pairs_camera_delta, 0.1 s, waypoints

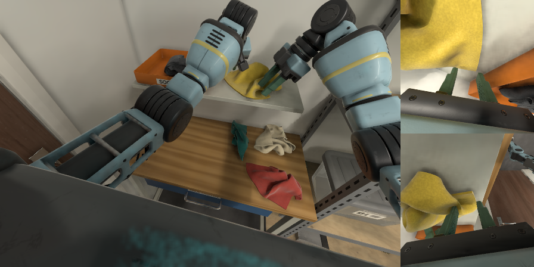R 207 -150 519, -49 53 69, -4 78 -63, 40. L 104 -254 614, 3 16 99, -100 8 1, 41. Base. Head 15 47. Camera 1443, 0 -68 -73

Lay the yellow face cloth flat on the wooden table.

R: position x=-1 y=+13 z=+14 rotation rx=+0.0 ry=-0.1 rz=+0.0 | L: position x=+0 y=+13 z=+14 rotation rx=+0.0 ry=-0.7 rz=-1.3
